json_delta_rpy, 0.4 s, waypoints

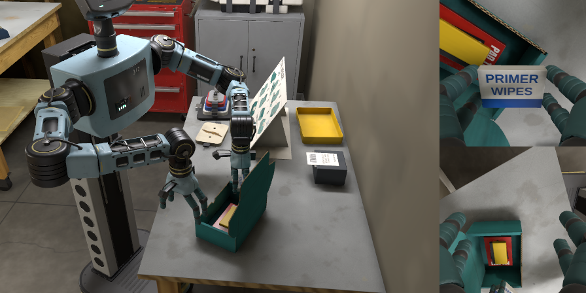R 453 -198 1002, 0 0 -100, -100 2 0, 102, tips 18 -59 131, 19 59 131, -19 59 132, -19 -59 131. L 480 89 907, -1 1 -100, -54 84 1, 68, tips 19 41 131, 19 -43 131, -19 -43 131, -19 41 131. Base. Camera 983 -893 1826, -42 70 -58, 86 50 -1

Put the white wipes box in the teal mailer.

{"right": {"position": {"x": 0.0, "y": -1.0, "z": -0.3}, "thumb": {"thumb_x": 0.0, "thumb_y": -0.1, "thumb_z": 0.0}, "index": {"index_x": 0.0, "index_y": -0.3, "index_z": 0.1}, "middle": {"middle_x": 0.0, "middle_y": -0.1, "middle_z": 0.0}, "ring": {"ring_x": 0.0, "ring_y": -0.3, "ring_z": -0.1}}, "left": {"position": {"x": 27.6, "y": -91.8, "z": 0.2}, "rotation": {"roll": -0.3, "pitch": -0.6, "yaw": -32.5}, "grip": 0.48, "thumb": {"thumb_x": 0.0, "thumb_y": -12.3, "thumb_z": -0.7}, "index": {"index_x": 0.0, "index_y": 20.2, "index_z": -1.9}, "middle": {"middle_x": 0.0, "middle_y": 20.1, "middle_z": -1.3}, "ring": {"ring_x": 0.0, "ring_y": -20.2, "ring_z": -2.1}}, "base": {"forward": 0.2, "left": 0.0, "turn_left": 0.0}}
